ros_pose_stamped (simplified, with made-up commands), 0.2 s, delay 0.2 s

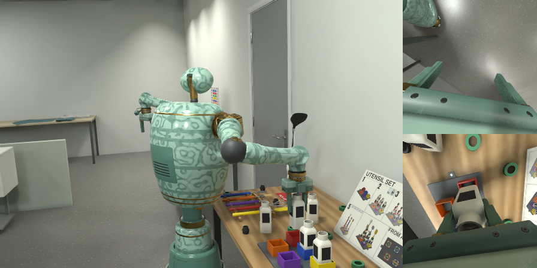R 108 -537 959, 0 0 -100, 86 -51 0, 49. L 195 677 1147, 0 0 -100, 0 100 0, 110. Base. Camera -1055 -1353 1502, 63 76 -16, 76 -65 -5
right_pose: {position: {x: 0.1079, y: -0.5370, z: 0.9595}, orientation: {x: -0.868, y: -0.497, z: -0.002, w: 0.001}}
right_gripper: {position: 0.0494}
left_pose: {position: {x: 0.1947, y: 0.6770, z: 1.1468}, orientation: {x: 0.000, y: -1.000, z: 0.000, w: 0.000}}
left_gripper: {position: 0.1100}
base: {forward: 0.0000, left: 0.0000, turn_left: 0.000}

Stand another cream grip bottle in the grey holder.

right_pose: {position: {x: 0.1049, y: -0.5365, z: 0.9458}, orientation: {x: -0.868, y: -0.496, z: -0.002, w: 0.001}}
right_gripper: {position: 0.0396}
left_pose: {position: {x: 0.1948, y: 0.6770, z: 1.1469}, orientation: {x: 0.000, y: -1.000, z: 0.000, w: 0.000}}
